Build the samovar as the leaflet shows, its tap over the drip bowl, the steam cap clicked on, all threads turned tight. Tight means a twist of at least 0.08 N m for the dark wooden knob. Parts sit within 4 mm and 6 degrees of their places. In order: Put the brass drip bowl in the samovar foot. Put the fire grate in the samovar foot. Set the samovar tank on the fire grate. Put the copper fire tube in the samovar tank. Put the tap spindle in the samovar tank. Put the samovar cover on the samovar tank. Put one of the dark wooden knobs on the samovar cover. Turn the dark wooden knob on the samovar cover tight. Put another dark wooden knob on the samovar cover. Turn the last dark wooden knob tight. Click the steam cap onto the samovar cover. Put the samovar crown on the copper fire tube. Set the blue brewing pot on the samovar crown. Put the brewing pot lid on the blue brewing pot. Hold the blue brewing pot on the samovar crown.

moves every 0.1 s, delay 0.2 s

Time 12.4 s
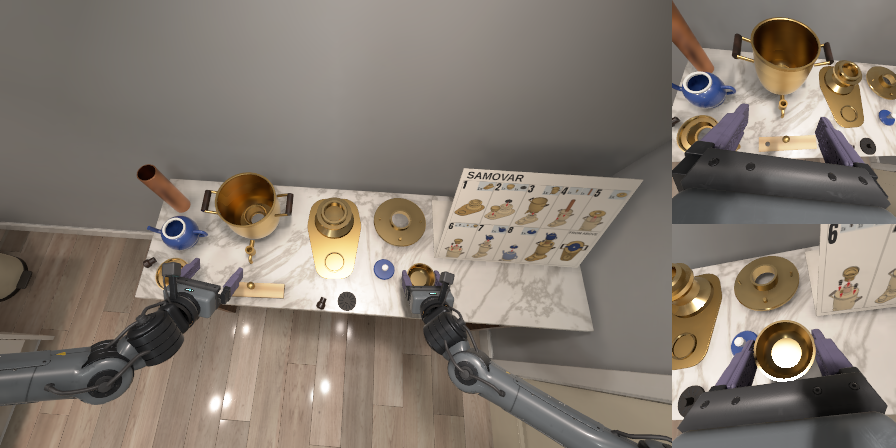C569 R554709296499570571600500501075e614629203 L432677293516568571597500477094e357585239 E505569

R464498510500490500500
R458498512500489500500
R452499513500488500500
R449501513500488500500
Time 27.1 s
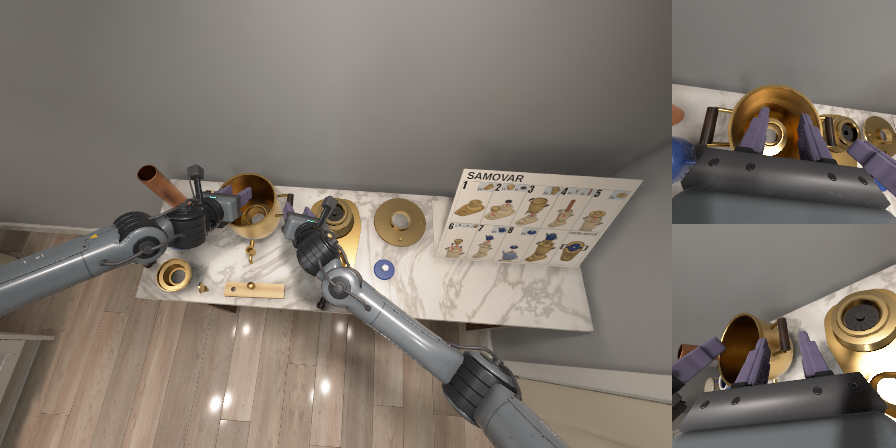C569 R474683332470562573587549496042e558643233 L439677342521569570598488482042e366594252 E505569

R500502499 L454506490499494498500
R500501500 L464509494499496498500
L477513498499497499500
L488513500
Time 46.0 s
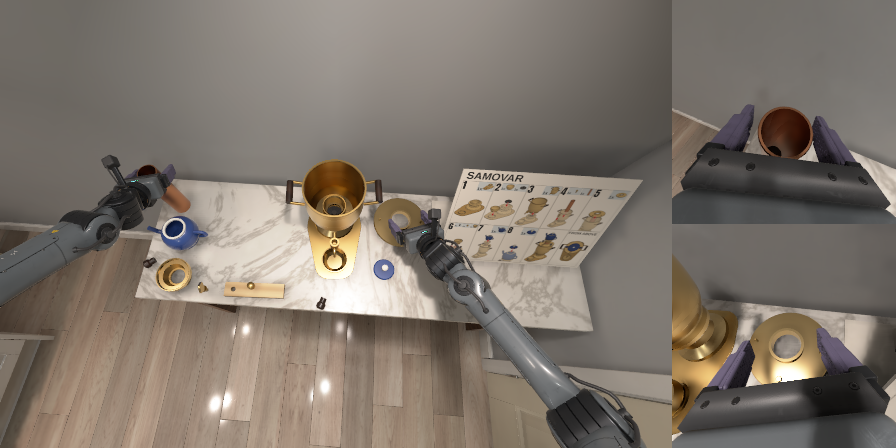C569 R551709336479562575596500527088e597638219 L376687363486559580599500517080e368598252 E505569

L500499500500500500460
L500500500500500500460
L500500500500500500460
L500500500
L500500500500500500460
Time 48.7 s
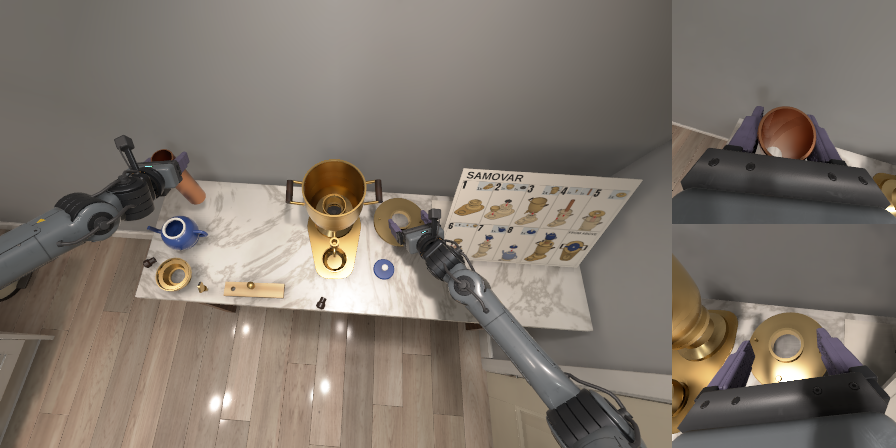C569 R551709335479562575596500527088e597638219 L400667361495559581600500506056e363589249 E505569

L546473497500507499500
L546473496500507499500
L546472496500507500500
L546471496500507500500
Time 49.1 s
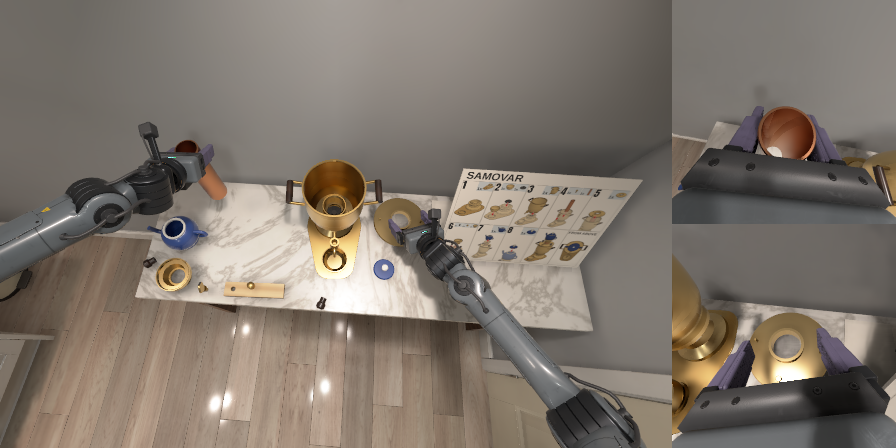C569 R551709336479562575596500527088e597638219 L418656360503559581600500496056e364587252 E505569

L545470496500507500500
L545471496500507500500
L546472496500507499500
L547473496500507499500e516496523
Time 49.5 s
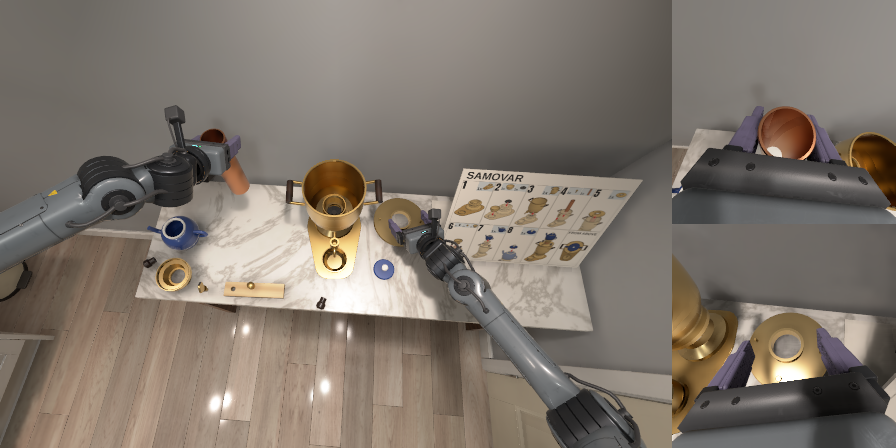C569 R551709336479562575596500527088e597638219 L440642357512559580599500485056e367587257 E505569

L548476495500507500500e520497525
L549478495500507500500
L551482494500507500500
L551486494500507500500
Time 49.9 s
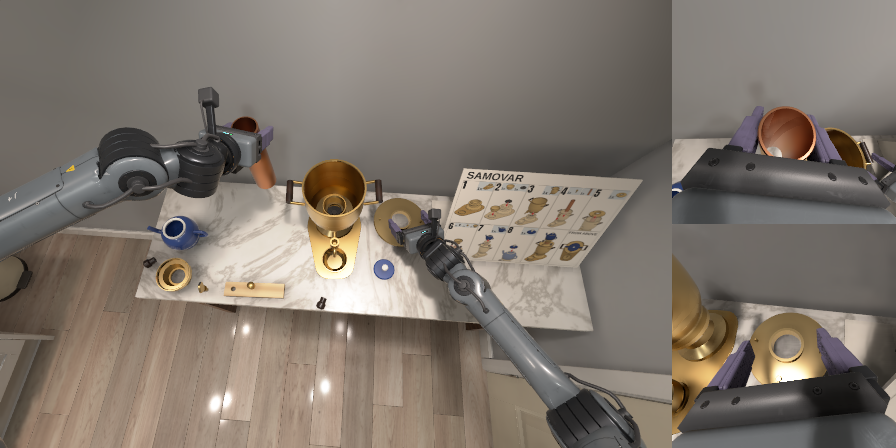C569 R551709336479562575596500527088e597638219 L461632355521559578597500474056e374586267 E505569

L552491494500507500500
L552496493500507500500
L552503493500507500500
L548512493500507500500
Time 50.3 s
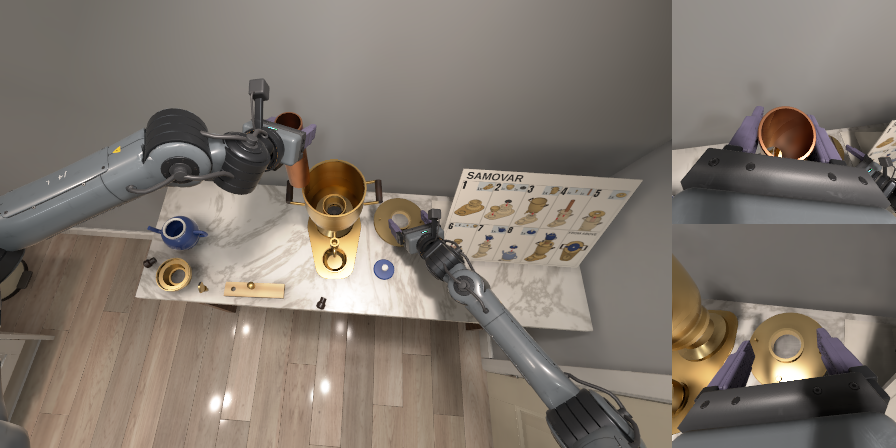C569 R551709336479562575596500527088e597638219 L484626352529559575593500464056e387588278 E505569

L533528495
L517542497499502499500e509513500
L506550498e502513496
L500548499500501500500
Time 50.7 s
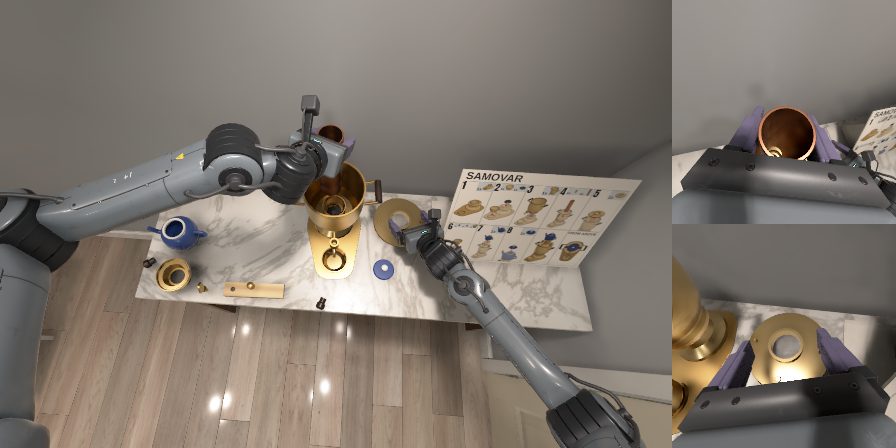C569 R551709336479562575596500527088e597638219 L502635349535559573590500457056e399593284 E505569

L499538499
L498527500
L498516500
L499509500
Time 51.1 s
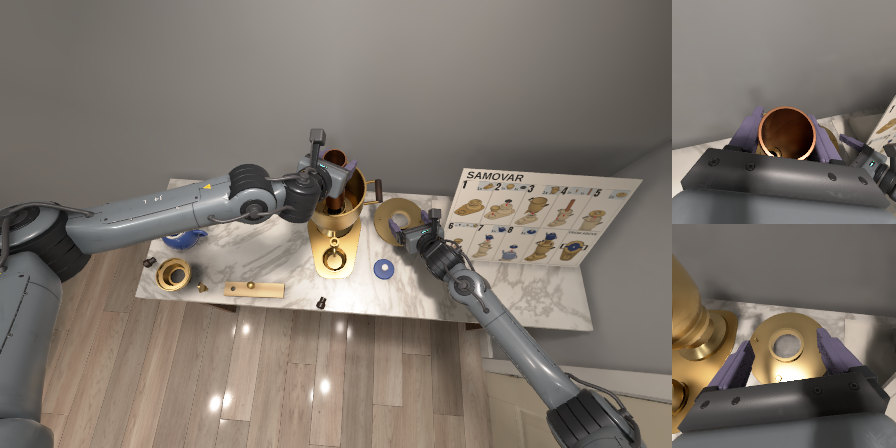C569 R551709335479562575596500527088e597638219 L503653349536559572590500456056e401598282 E505569

L499504500
hold
hold
hold
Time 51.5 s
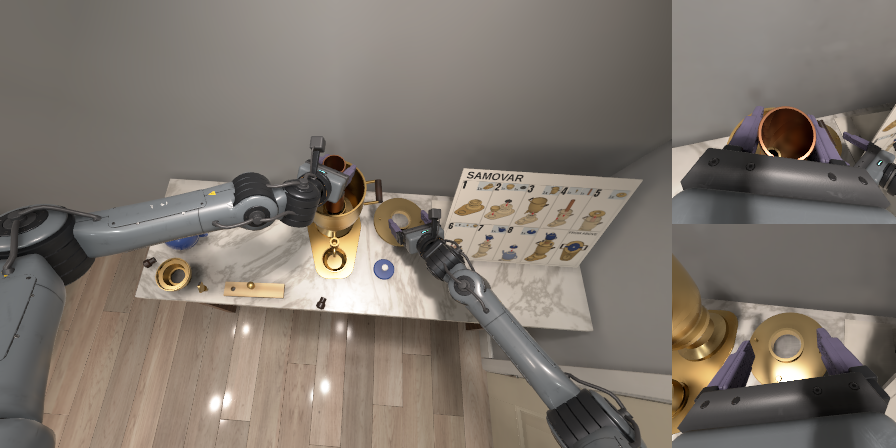C569 R551709336479562575596500527088e597638219 L503657349536559572590500456056e401599282 E505569

hold
L500501500
L500503500501500500500
L500507500
L500511500
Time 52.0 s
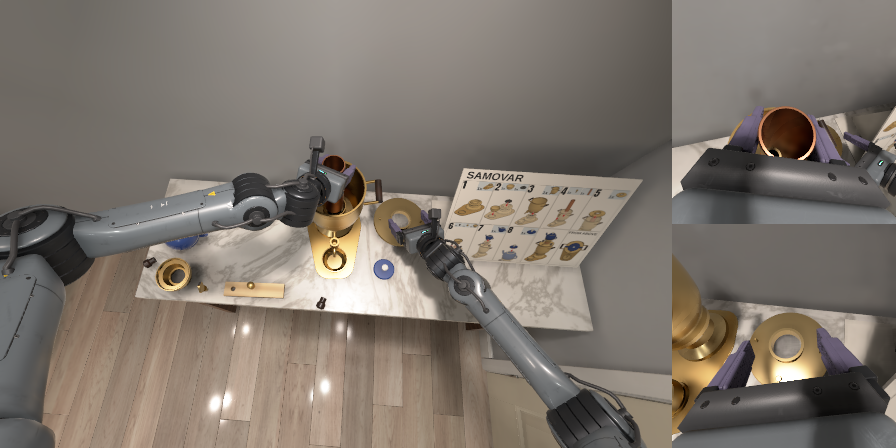C569 R551709336479562575596500527088e597638219 L503658349536559572590500456056e401599282 E505569

L500513500
L500513500
L499512499
L500511499
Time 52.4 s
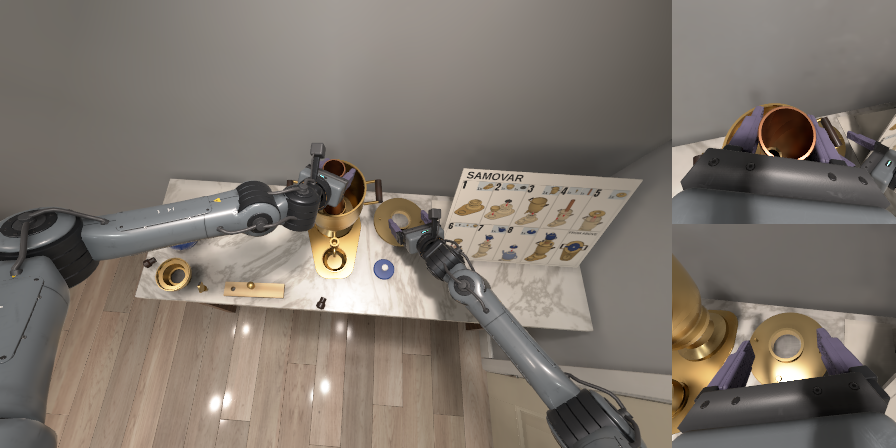C569 R551709336479562575596500527088e597638219 L503663349536558573590500456056e402601281 E505569

L500509500
L500507500
L500504500
hold
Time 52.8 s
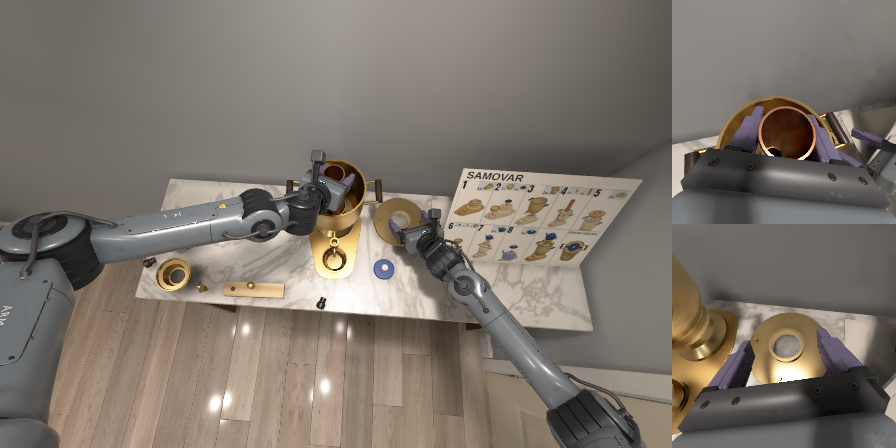C569 R551709336479562575596500527088e597638219 L503668349536558573590500456056e403603281 E505569

hold
R500500500
L500501500500500500516
hold
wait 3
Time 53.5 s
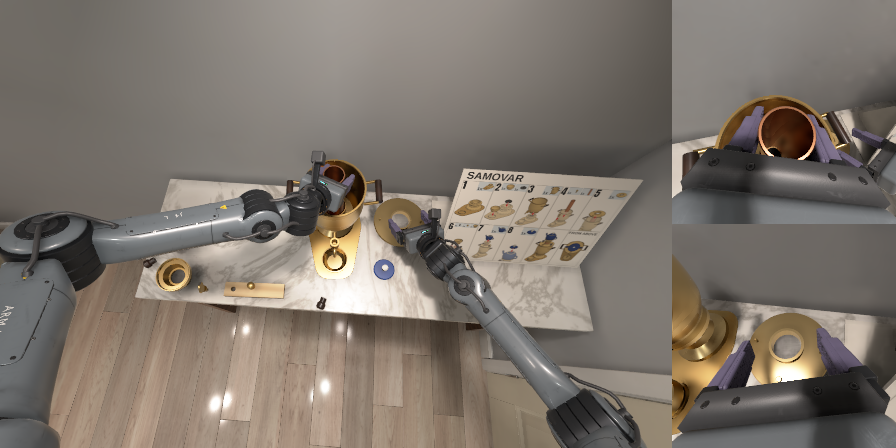C569 R551709336479562575596500527088e597638219 L503668349536558573590500456056e403603281 E505569

hold
L499497499
L496486493
L492475486500500500477
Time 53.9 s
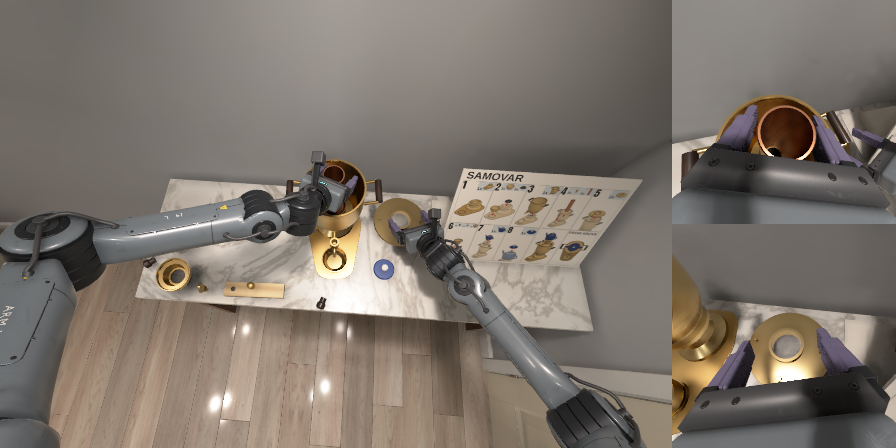C569 R551709336479562575596500527088e597638219 L503668349536559573590500456072e403603281 E505569

L485477476500503500500
L478487467499506501500
L472504462499509502500
L469517462499512502500
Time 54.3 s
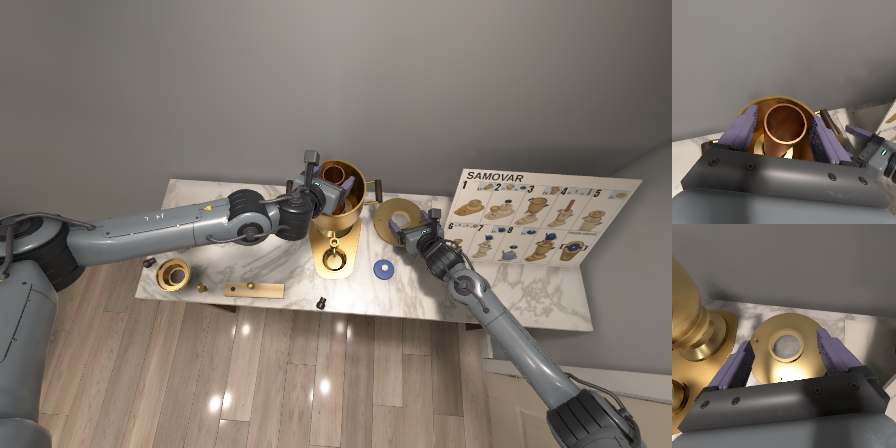C569 R551709336479562575596500527088e597638219 L499660343537558572589500454072e396600279 E505569

L465523464498513501500
L462523467498513501500
L459522470499513502500
L457522472499513502500
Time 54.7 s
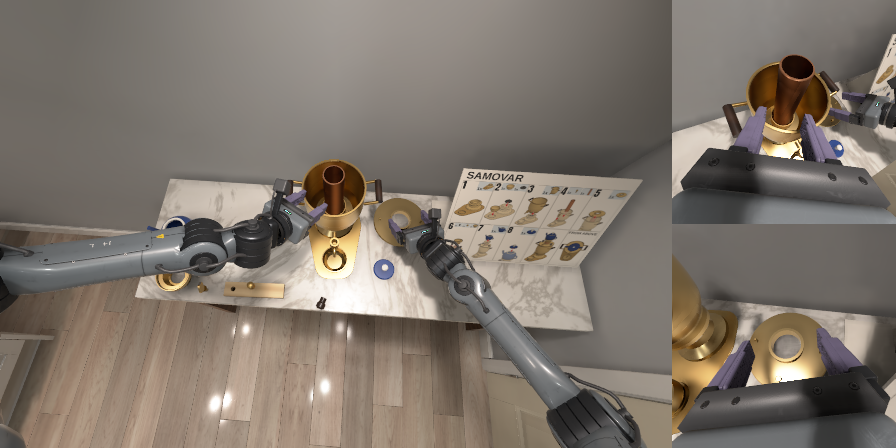C569 R551709336479562575596500527088e597638219 L485665327547561564580501441049e380596268 E505569

L456521475499513502500e474483472
L455520478499513502500
L454520480498513501500
L453521479498513501500
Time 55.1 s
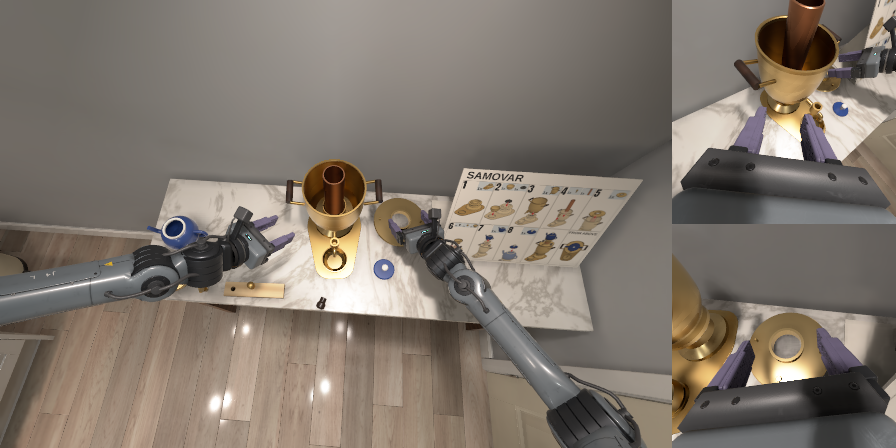C569 R551709336479562575596500527088e597638219 L466675314556563553567502426049e366590255 E505569

L453521479499512502500
L453520480499512502500
L453520480498513502500
L453520480498513502500
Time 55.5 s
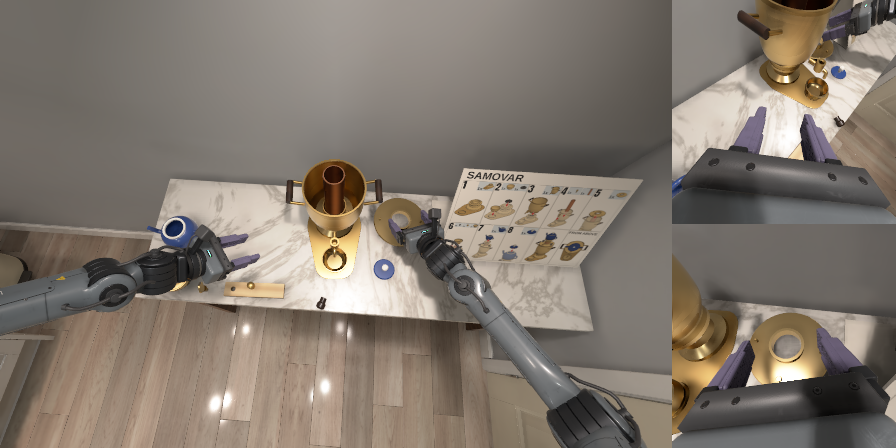C569 R551709336479562575596500527088e597638219 L446684305564566540552502414049e359584244 E505569

L452521480498512502500
L452521480498512502500
L453520481499513502500
L455520482499512501500e503503507
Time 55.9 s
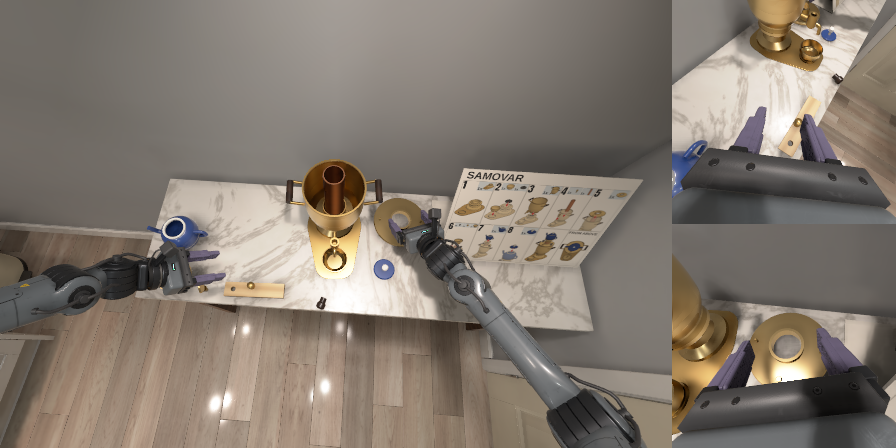C569 R551709336479562575596500527088e597638219 L427691298568568528536502407049e356581239 E505569

L465519486499509501500
L477516491499506501500
L489513494499503501500
L496509498
